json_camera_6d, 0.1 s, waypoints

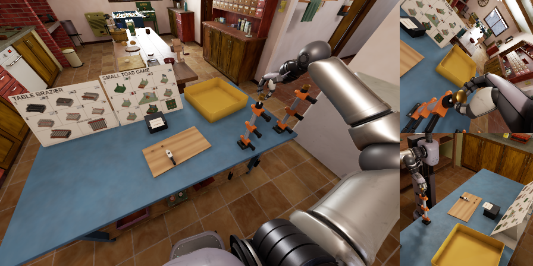R 263 -156 547, 0 66 75, -29 -72 63, 23, tips 13 22 104, 20 59 105, 5 58 105, -8 36 47. Base. Head -15 49. Camera 658, 0 -66 -75
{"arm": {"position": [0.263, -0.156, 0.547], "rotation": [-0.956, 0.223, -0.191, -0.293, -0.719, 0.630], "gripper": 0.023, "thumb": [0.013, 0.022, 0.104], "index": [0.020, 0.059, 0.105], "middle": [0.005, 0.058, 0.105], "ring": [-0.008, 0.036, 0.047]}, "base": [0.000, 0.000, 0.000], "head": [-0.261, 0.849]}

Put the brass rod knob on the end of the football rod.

{"arm": {"position": [0.263, -0.148, 0.556], "rotation": [-0.958, 0.214, -0.190, -0.286, -0.722, 0.630], "gripper": 0.009, "thumb": [0.014, 0.035, 0.101], "index": [0.019, 0.051, 0.103], "middle": [0.005, 0.052, 0.103], "ring": [-0.008, 0.035, 0.047]}, "base": [0.000, 0.000, 0.001], "head": [-0.253, 0.842]}
